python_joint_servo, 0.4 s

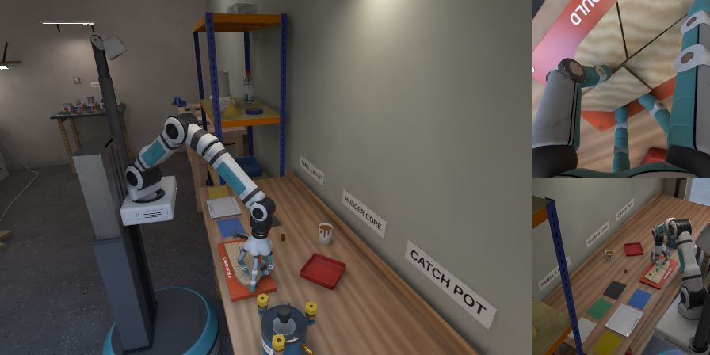R joints 43 43 88 -6 54 -40, 464 -410 38, -13 0 -99, 99 2 -13, 48, tips 0 -33 147, 100 -33 140, 19 26 147, -18 25 147, -98 -32 141. Torso joints 669. Base. Camera 325 -1250 780, 20 89 -40, 98 -22 -1
arm.servo_j([0.753, 0.752, 1.543, -0.111, 0.946, -0.703])
arm.gripper.move(0.048)
arm.move_thumb(0.000, -0.033, 0.147)
arm.move_index(0.100, -0.033, 0.140)
arm.move_middle(0.019, 0.026, 0.147)
arm.move_ring(-0.018, 0.025, 0.147)
arm.move_little(-0.098, -0.032, 0.141)
torso.move(0.669)
base.move(0.000, 0.000, 0.000)

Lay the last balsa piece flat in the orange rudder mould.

arm.servo_j([0.753, 0.753, 1.543, -0.110, 0.944, -0.703])
arm.gripper.move(0.050)
arm.move_thumb(0.000, -0.034, 0.147)
arm.move_middle(0.019, 0.027, 0.147)
arm.move_ring(-0.018, 0.026, 0.147)
arm.move_little(-0.098, -0.032, 0.140)
